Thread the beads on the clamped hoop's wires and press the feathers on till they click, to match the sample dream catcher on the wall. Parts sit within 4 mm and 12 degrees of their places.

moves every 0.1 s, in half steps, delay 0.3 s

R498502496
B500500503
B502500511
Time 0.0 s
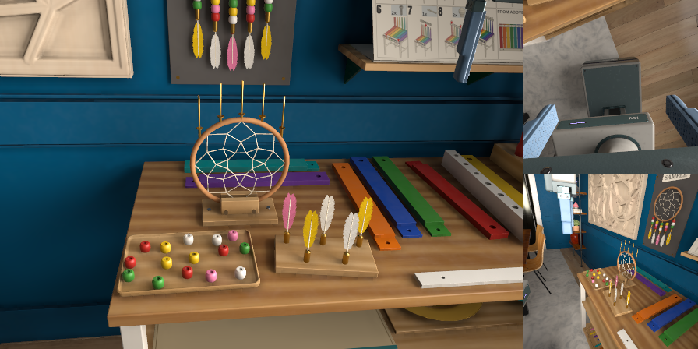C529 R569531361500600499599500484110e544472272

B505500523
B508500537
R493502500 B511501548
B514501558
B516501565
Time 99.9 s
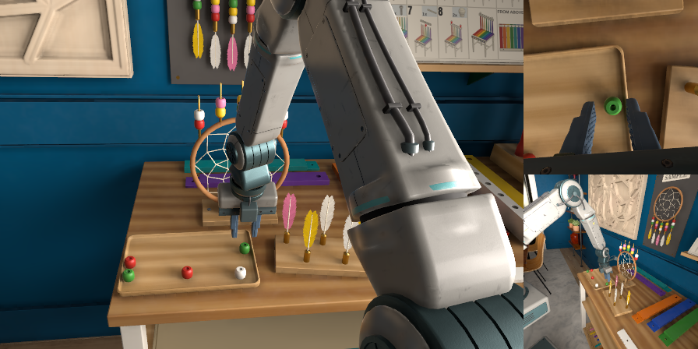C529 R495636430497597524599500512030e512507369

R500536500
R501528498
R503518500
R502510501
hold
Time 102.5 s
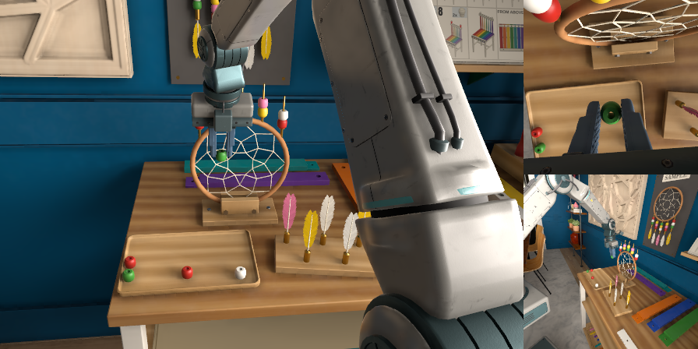C529 R481592443497597524599500512020e514496358

R462420551
R467442558
R474470561
R483494552
R491508536
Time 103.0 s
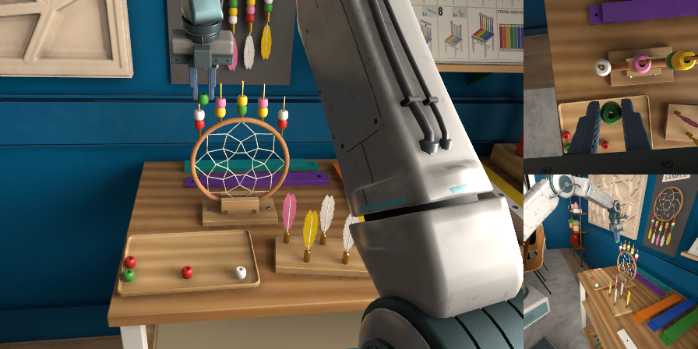C529 R471567455497597525599500512020e510500361

R496510519
hold
hold
R500504500
hold
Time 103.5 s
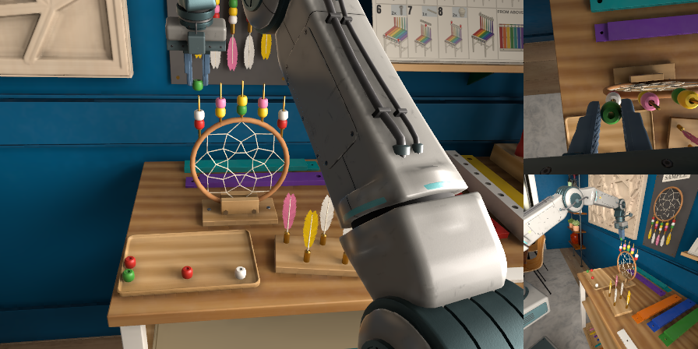C529 R468566465497597525599500512020e506512370

R500506500
R501512498
R503516500
R502520501
R500522500
R498526499
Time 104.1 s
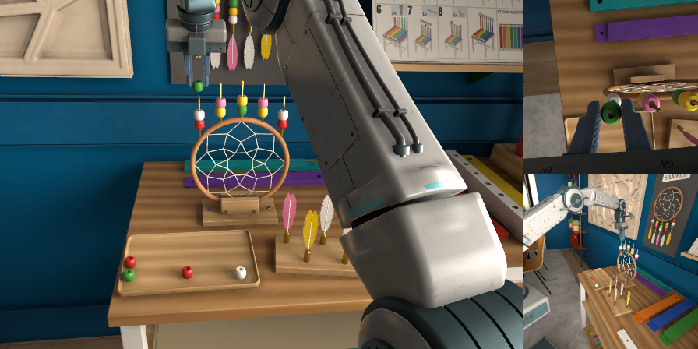C529 R468567465497597525599500512020e506512370

R498526499
R500530500
R501528498
R501522498
R498514499
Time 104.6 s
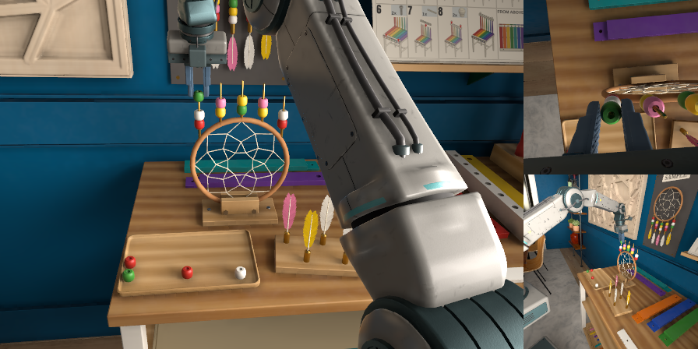C529 R468572465497597525599500512020e506512371

hold
hold
hold
R501502498500500500510
R500502500
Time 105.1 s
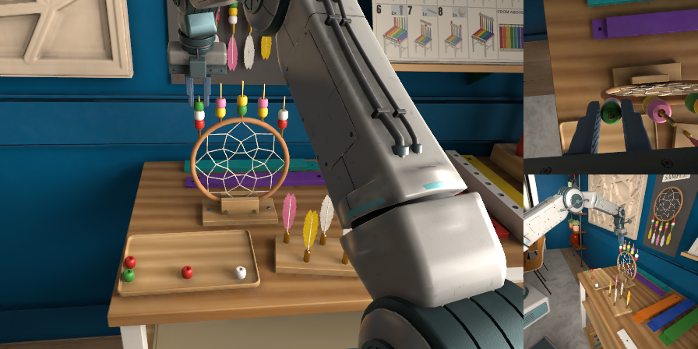C529 R468577465497597525599500512020e506513371

hold
hold
R500502497
R502500484
R504498465
R503504442
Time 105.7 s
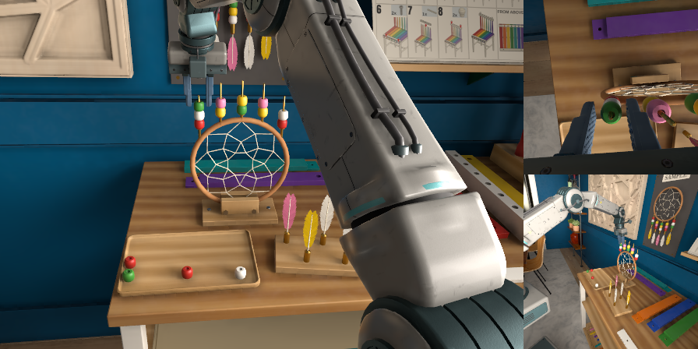C529 R469577465497597525599500512030e506513371

R504518425
R504540418
R501560418
R499574424
R496578429
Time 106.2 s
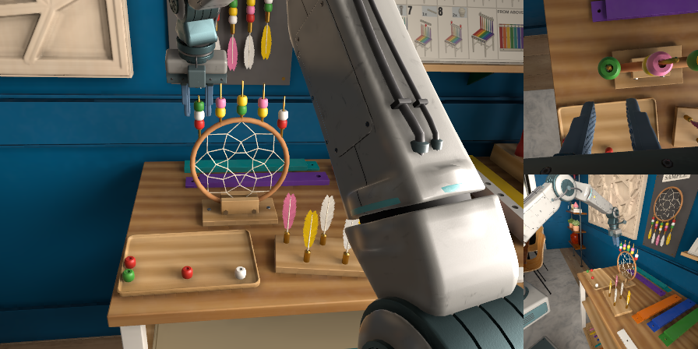C529 R469579452497597525599500512030e508502362

R496580432497498500500
R496580432
R497580430
R496580432
R496582435
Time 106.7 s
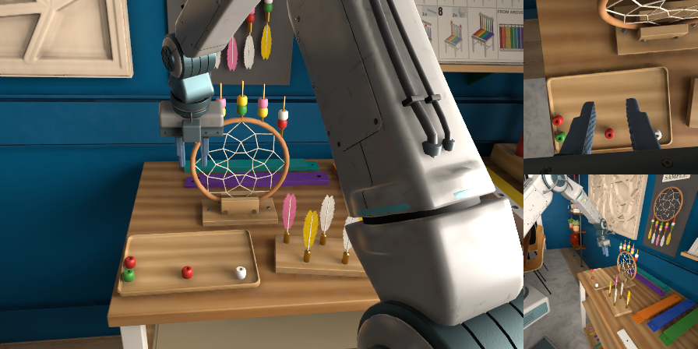C529 R469599432497597525599500512030e507495354

R497584438
R496582445
R496580455
R500570470
R500558483
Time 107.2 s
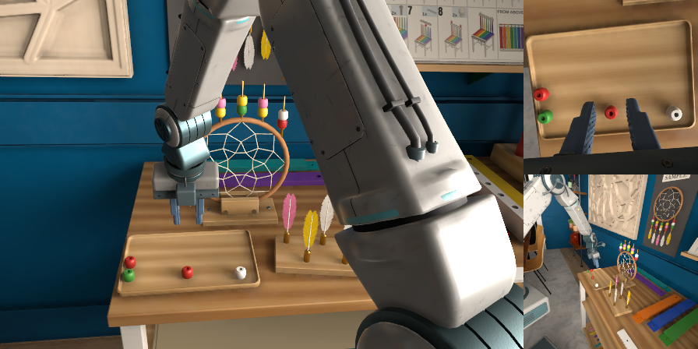C529 R468621415497597525599500512030e500497352

R500542493
R498528499
R499514502
R500506500
hold
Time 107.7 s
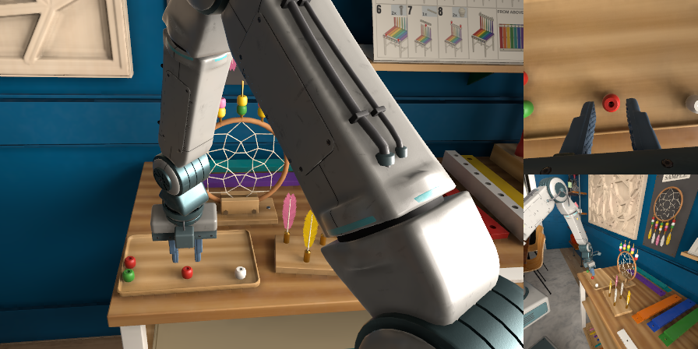C529 R468636409497597524599500512030e491504355

hold
R500512500
R499524502
R499532502498500499500
R499532502
R500528500
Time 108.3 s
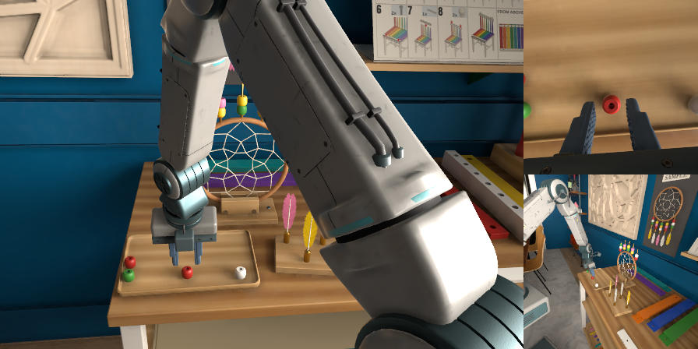C529 R468638409497597525599500512030e490506356

R500520500
hold
hold
hold
R497502500500500500479
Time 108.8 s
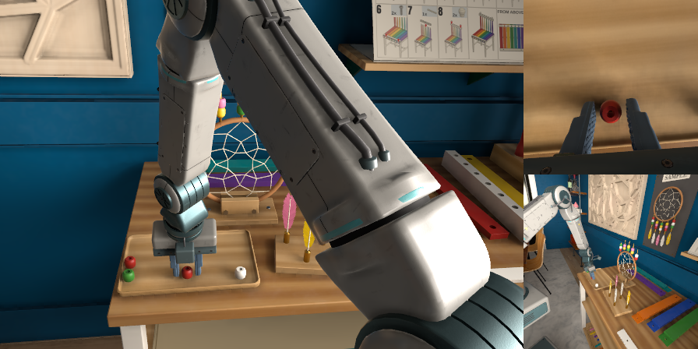C529 R468645409498597524599500512030e487511359

hold
hold
hold
R500492500
R500476500
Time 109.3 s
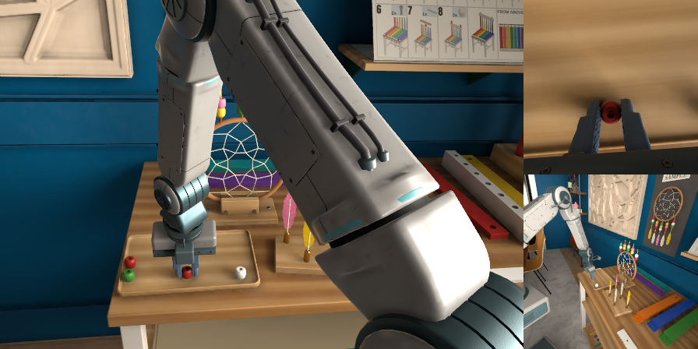C529 R468645409497597524599500512019e487511359

R502452507
R507428518
R510412530e565444486
R512406541e571448488
R513404552e562458487
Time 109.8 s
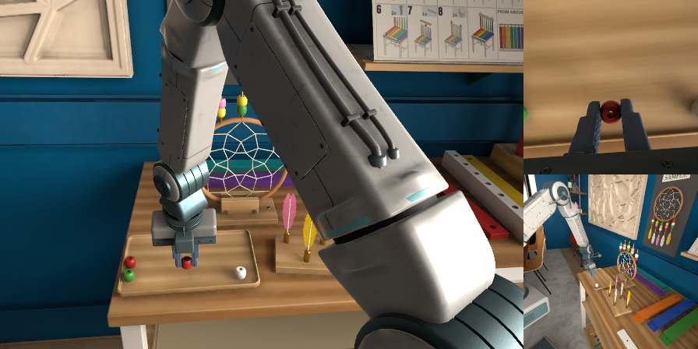C529 R468637410497597524599500512019e489507357

R514406555
R514406555
R515408556
R515408556502500501500
R515408556
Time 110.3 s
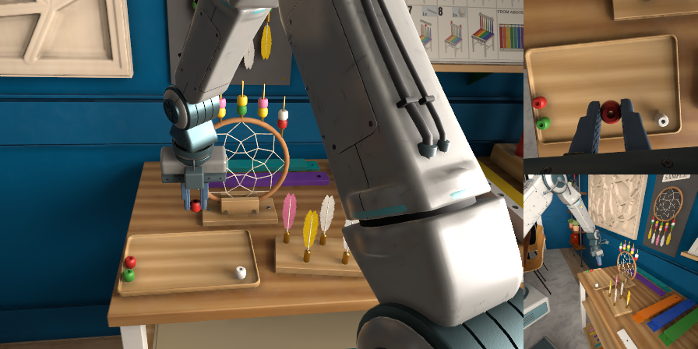C529 R472611423497597524599500512019e505496354

R515408556
R515408556
R516410559
R514410561
R514418568
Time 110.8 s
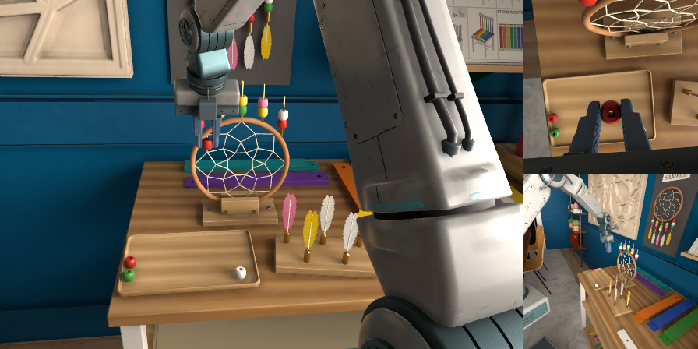C529 R476585438497597524599500513019e513492352

R510428573
R506450572501500498500
R501476568
R498496556
R498508539
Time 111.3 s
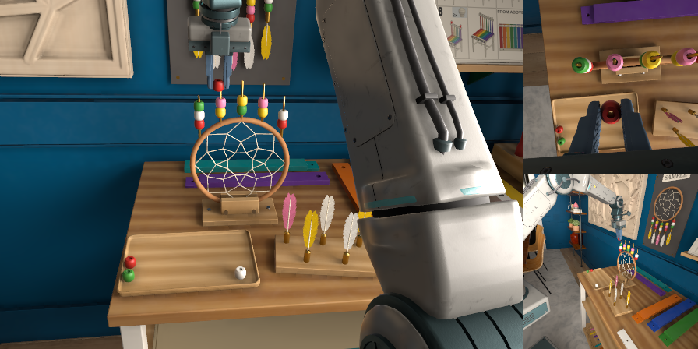C529 R480562455496597524599501513019e515497359

R498510519
R498506506
hold
hold
R500504500
